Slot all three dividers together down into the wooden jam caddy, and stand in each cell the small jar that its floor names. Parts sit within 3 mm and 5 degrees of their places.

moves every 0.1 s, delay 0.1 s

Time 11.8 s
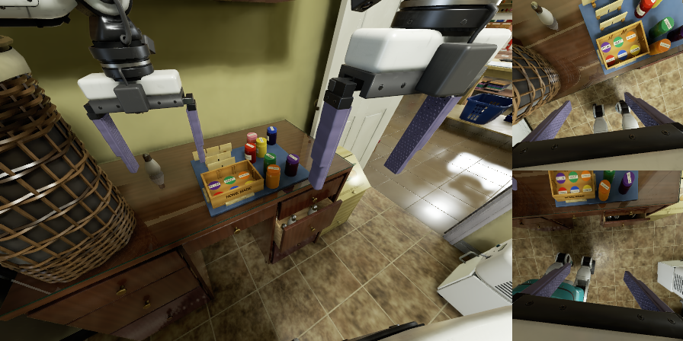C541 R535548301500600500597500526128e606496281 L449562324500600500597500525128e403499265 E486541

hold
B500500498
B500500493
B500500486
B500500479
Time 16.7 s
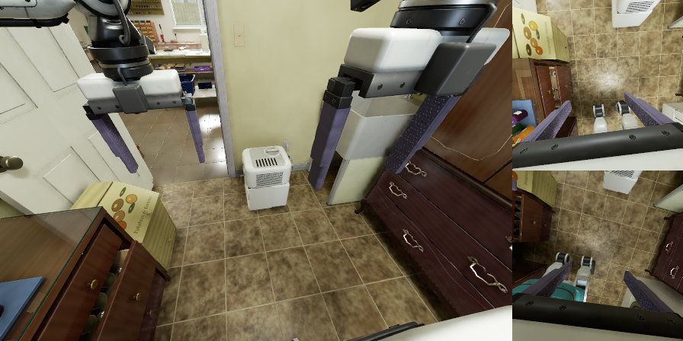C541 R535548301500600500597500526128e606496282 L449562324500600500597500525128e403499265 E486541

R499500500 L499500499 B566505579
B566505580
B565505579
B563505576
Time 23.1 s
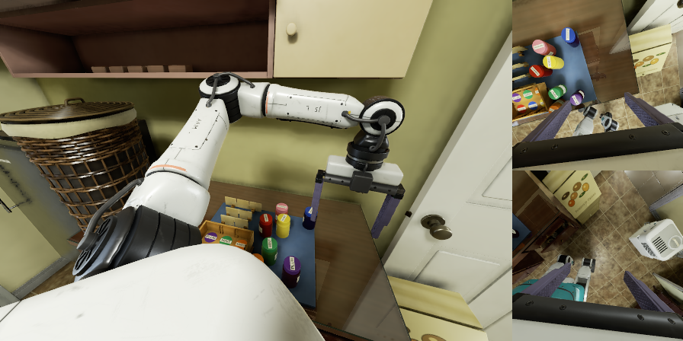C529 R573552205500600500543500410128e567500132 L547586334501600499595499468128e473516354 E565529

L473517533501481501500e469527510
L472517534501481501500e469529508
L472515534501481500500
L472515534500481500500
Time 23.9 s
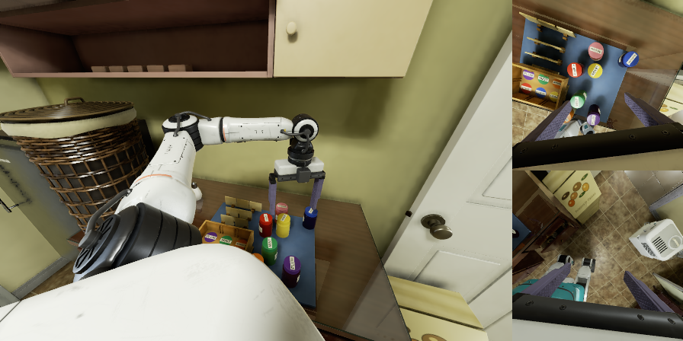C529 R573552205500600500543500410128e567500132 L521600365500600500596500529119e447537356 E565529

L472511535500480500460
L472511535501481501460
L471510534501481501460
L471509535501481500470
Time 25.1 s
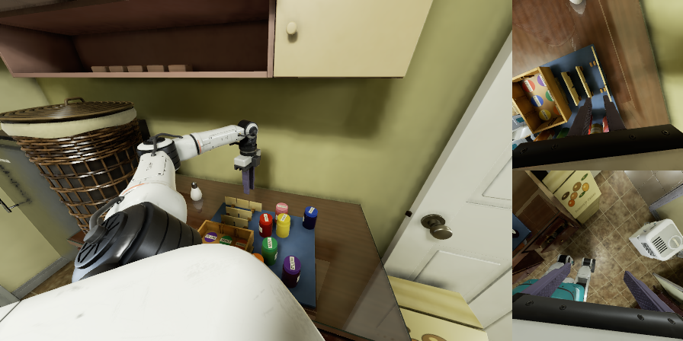C529 R573552205500600500543500410128e567500132 L485613408501600499542500591028e435547353 E565529

L485529519501490501500
L493527510501496501500
L498519504501499500500
L499511500
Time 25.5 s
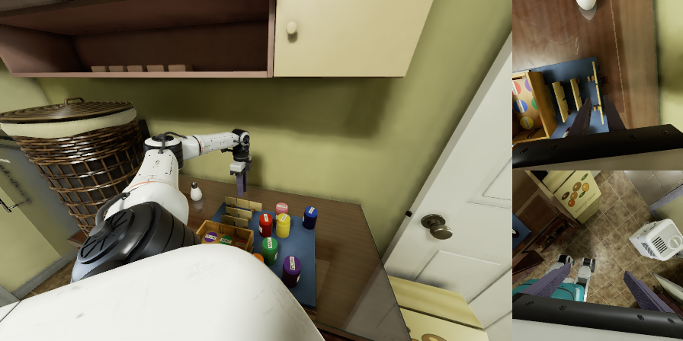C529 R573552205500600500543500410128e567500132 L479625415499600500529500596028e437546354 E565529

hold
L500501500
hold
hold
hold
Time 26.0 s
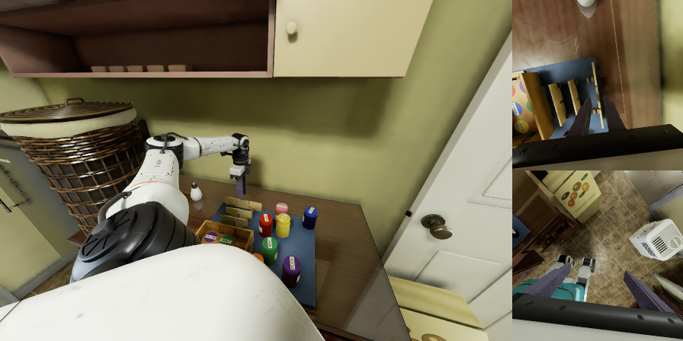C529 R573552205500600500543500410128e567500132 L479626415500600500529500596028e437546354 E565529

L501507500
L501515501
L501519501
L501519501
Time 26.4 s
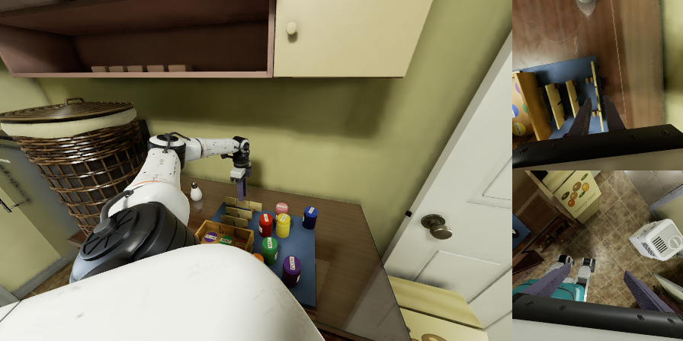C529 R573552205500600500543500410128e567500132 L480632415500600500529500596028e439546354 E565529

L500517500
L500514500500500500472
L500509500
L500504500
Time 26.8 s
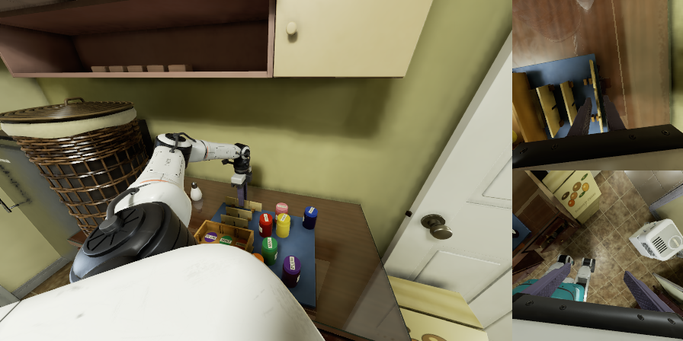C529 R573552205500600500543500410128e567500132 L480638415500600500529500596028e442546355 E565529

hold
hold
hold
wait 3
L500490500
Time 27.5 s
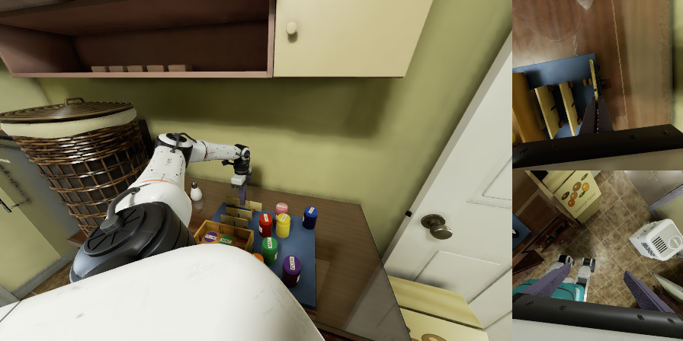C529 R573552205500600500543500410128e567500132 L480638415500600500529500596003e442546355 E565529

L500479499
L499468494
L496462487
L492468474
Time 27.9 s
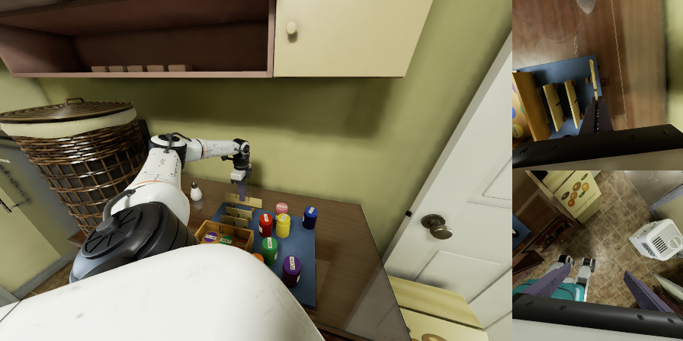C529 R573552205500600500543500410128e567500132 L479628413500600501529499596003e434547352 E565529

L489479461499499501500
L488490453e465512478
L487497450499499501500
L486501448499499501500
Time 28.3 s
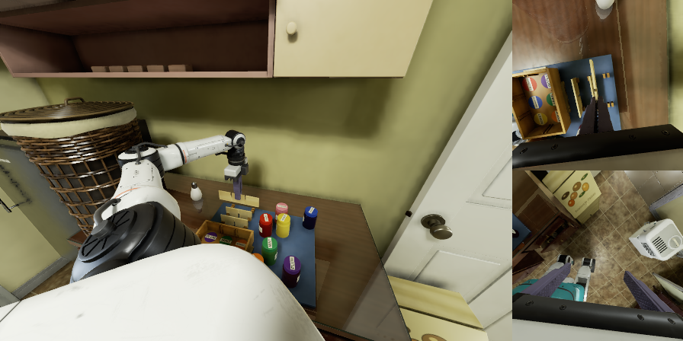C529 R573552205500600500543500410128e567500132 L474619394499600501528499596003e419553343 E565529

L486501448
L486501447499499501500e473512471
L486501448e477512471
L487501450e479508471
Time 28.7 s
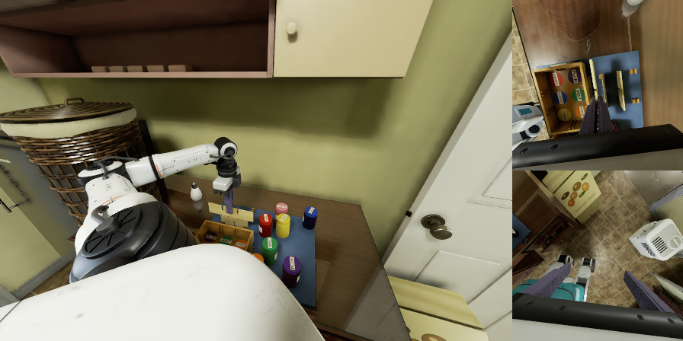C529 R573552205500600500543500410128e567500132 L469619375498600502527499596003e407558330 E565529

L488501454498500501500e481504473
L492502466e488504481
L495503479
L498505490
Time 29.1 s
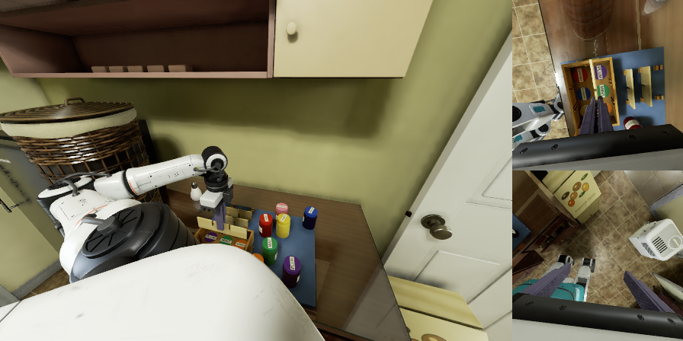C529 R573552205500600500543500410128e567500132 L465620358497600501527499596003e401560321 E565529

L499506496
L500504499500500500500
hold
hold
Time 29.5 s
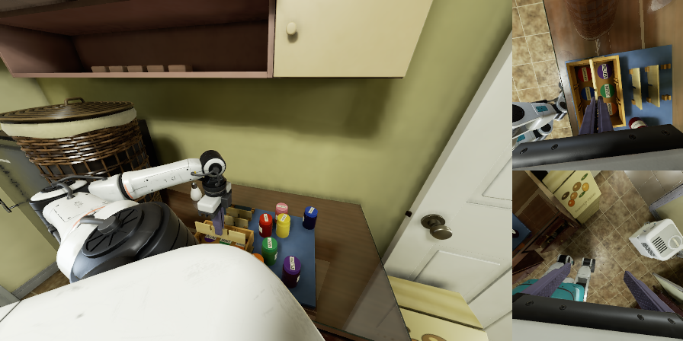C529 R573552205500600500543500410128e567500132 L465622357497600501527500596003e401560320 E565529

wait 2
L500502501
L500504501
L500505500
L500505500500500501500
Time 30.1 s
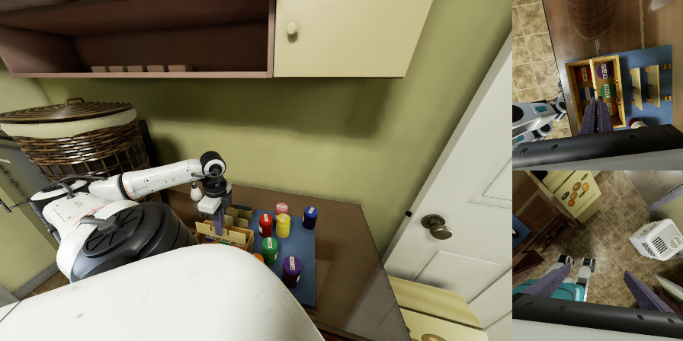C529 R573552205500600500543500410128e567500132 L465623357497600501527500596003e401559320 E565529

L501504500
L501503500
L501504499500500499500
L500505500500499498500
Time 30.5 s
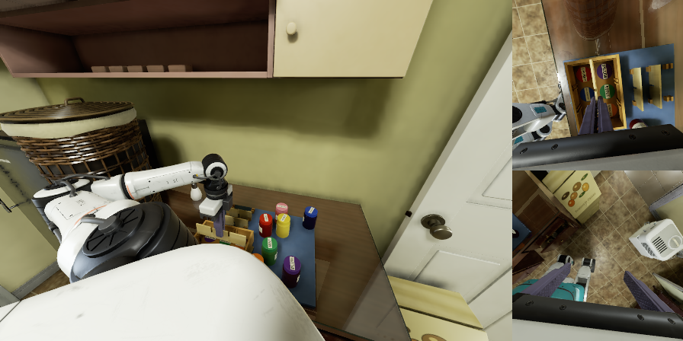C529 R573552205500600500543500410128e567500132 L465625357497600501527500596003e401559320 E565529

L499507500500500498500
L499508500500500498500
L499511500e499504496
L499514500e500504498
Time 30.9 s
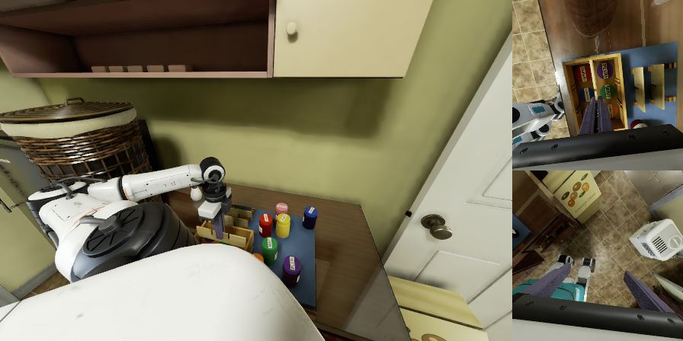C529 R573552205500600500543500410128e567500132 L465628357499600500527500596003e400560318 E565529

L500515501e500504499
L500515501e500502500
L501513500
L500510500
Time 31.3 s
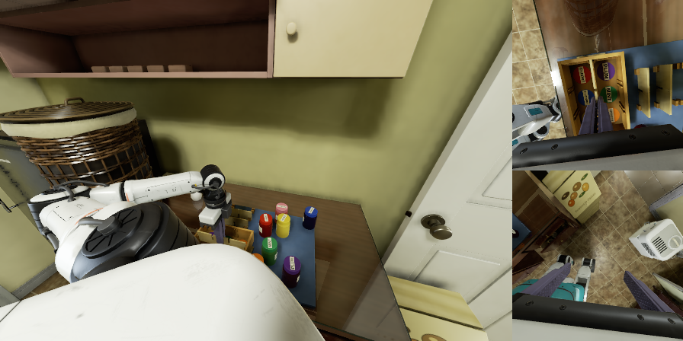C529 R573552205500600500543500410128e567500132 L464634357499600500526500596003e400561318 E565529

L500505500
hold
hold
L500502500499500500525
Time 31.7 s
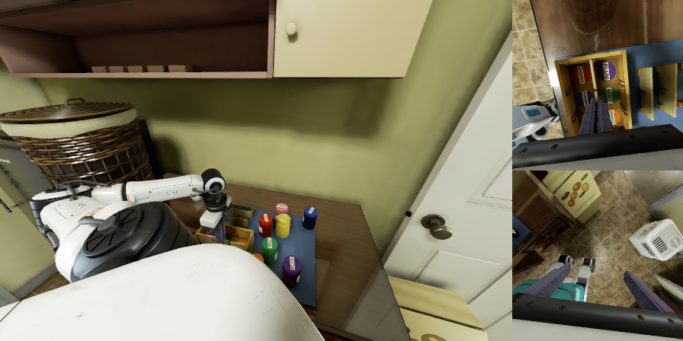C529 R573552205500600500543500410128e567500132 L465636357500600501527500596003e400561319 E565529

hold
hold
hold
hold
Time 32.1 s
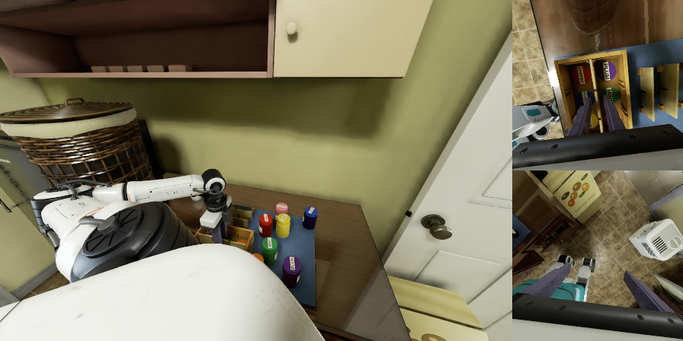C529 R573552205500600500543500410128e567500132 L465637357500600500527500596028e401561319 E565529

hold
hold
hold
L500489499
L500478501
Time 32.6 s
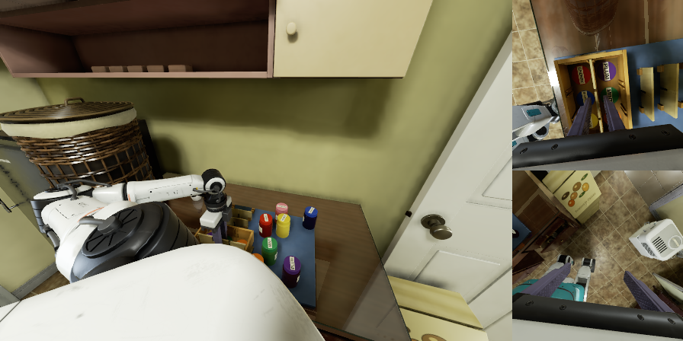C529 R573552205500600500543500410128e567500132 L465633357500600500527500596028e400561319 E565529

L500473507e501499503
L502474517e504499509
L504483532e511498519
L505494545e517496527
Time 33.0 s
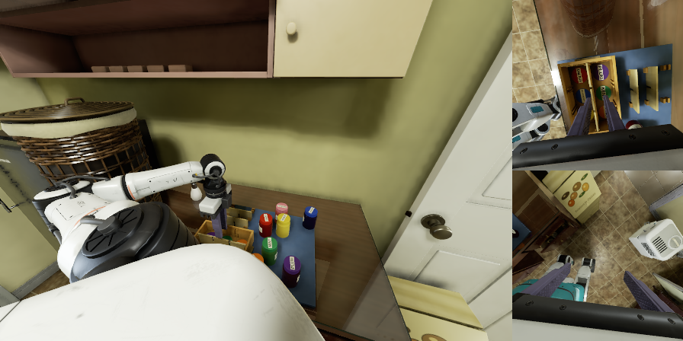C529 R573552205500600500543500410128e567500132 L465625365500600500526500596028e403560323 E565529

L506501551e519493529
L506502549e521493528
L504504539
L503505526
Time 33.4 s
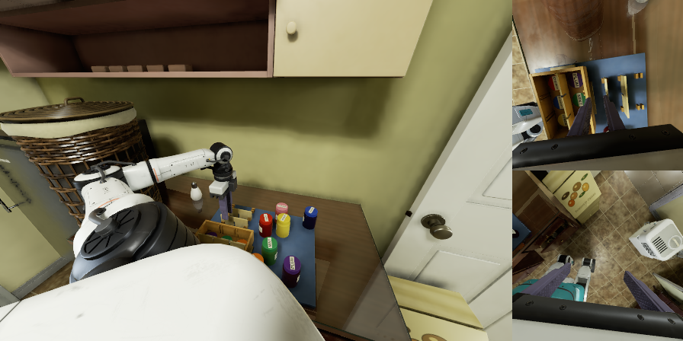C529 R573552205500600500543500410128e567500132 L467625384500600499526501596028e411557335 E565529

L501504513
hold
hold
L500500500501500500500
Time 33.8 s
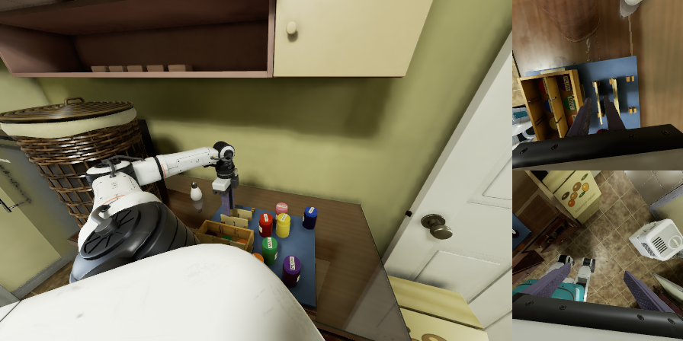C529 R573552205500600500543500410128e567500132 L468626388500600500527501596028e413556337 E565529

L500502500
L500508500
L500514500
L500518500
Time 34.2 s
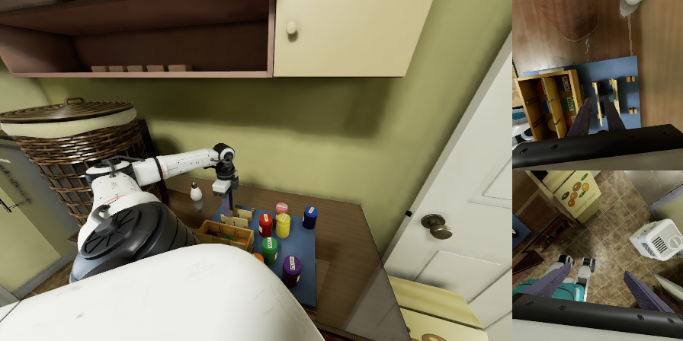C529 R573552205500600500543500410128e567500132 L468629388500600500527500596028e413556337 E565529

L500519500e501503500
L500518500
L500515500500500499472
L500509500
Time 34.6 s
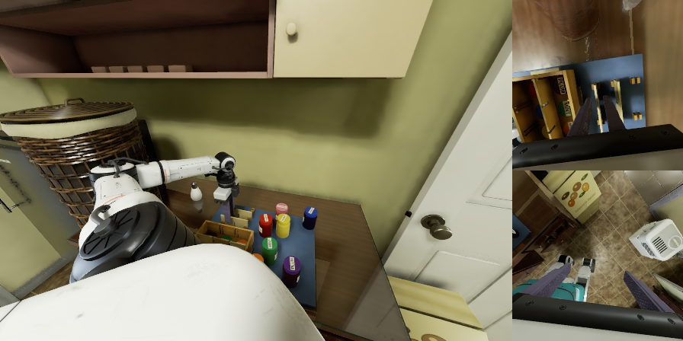C529 R573552205500600500543500410128e567500132 L468638388500600500527500596028e414557337 E565529

L500504500
hold
hold
hold
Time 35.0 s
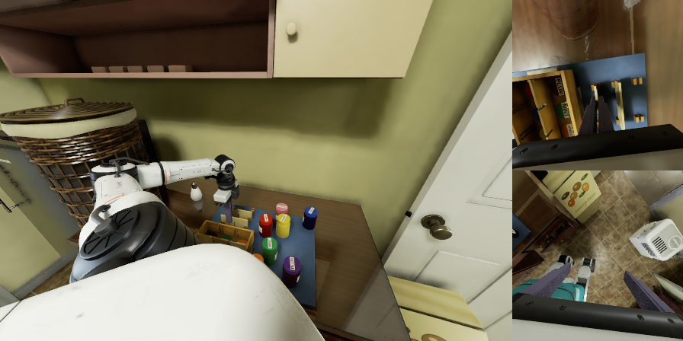C529 R573552205500600500543500410128e567500132 L468638388500600500527500596003e414557337 E565529

hold
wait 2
L500489500
L500476499500501500500
L499464497500504501500e496501496
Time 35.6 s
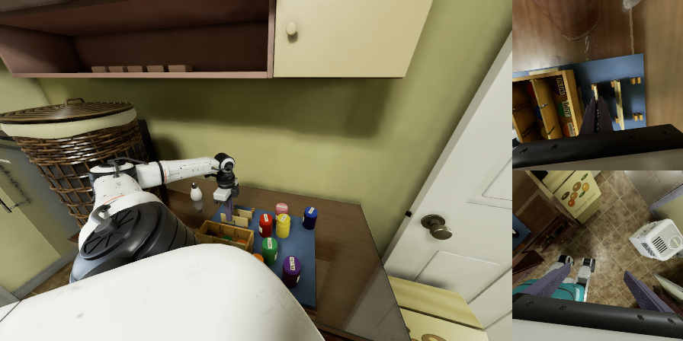C529 R573552205500600500543500410128e567500132 L468633388500600500527500596003e413556337 E565529

L498459495500508501500e496502496
L497465494500512501500e496500496
L496476492500516501500e496500496
L496488490500518501500
